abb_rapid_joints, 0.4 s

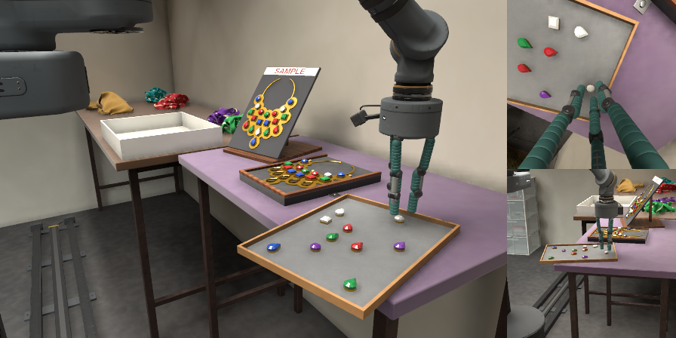R joints 21 -2 76 59 -14 54 -18, 656 -208 40, -1 1 -100, 27 96 1, 28. Torso joints 841. Camera 98 -652 325, 46 84 -30, 87 -49 -3
MoveAbsJ [20.8,-1.9,76.0,58.6,-13.9,53.8,-17.7], vmax, fine, tool0;
g_MoveTo 27.5;
Set_torso [841.3];

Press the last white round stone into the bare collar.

MoveAbsJ [20.8,-1.7,78.1,56.7,-13.9,53.6,-17.9], vmax, fine, tool0;
